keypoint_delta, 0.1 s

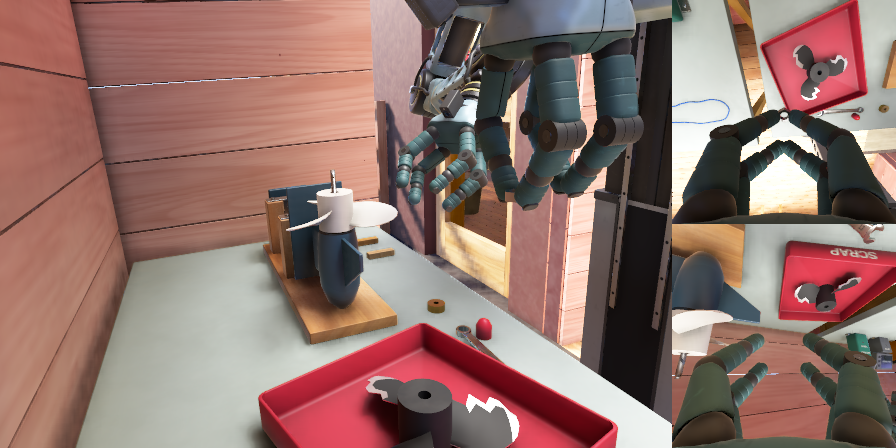R 108 135 580, -57 66 -49, 65 0 -76, 39, tips 19 -28 131, 19 27 131, -19 27 131, -19 -27 131. L 133 69 299, 0 100 0, -20 0 98, 6, tips 19 11 131, 19 -11 130, -19 -5 128, -19 5 128. Base. Camera 355, -2 29 96, 100 7 0

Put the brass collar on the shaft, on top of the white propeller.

R528556532503491477520489480t500500500i500501500m500501500r500499500 L500500500501500494498500507t499482491i502528483m500519489r500482489 B500500500
